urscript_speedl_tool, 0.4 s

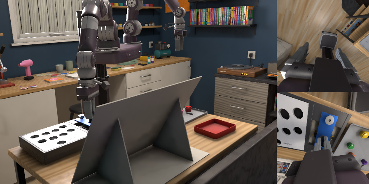R -205 360 1032, 0 100 0, 31 0 95, 11. L 259 176 1753, 0 100 0, -34 0 -94, 94. Base. Camera 1263, -1 25 97, 100 3 0

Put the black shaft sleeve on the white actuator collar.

speedl(in_tool([-0.001, 0.001, 0.018, 0.01, 0.00, 0.00]), a=5) # right
rq_move(255) # right
speedl(in_tool([0.000, 0.000, 0.000, 0.00, 0.00, 0.00]), a=5) # left
rq_move(0) # left
set_base([0.000, 0.000, 0.000])
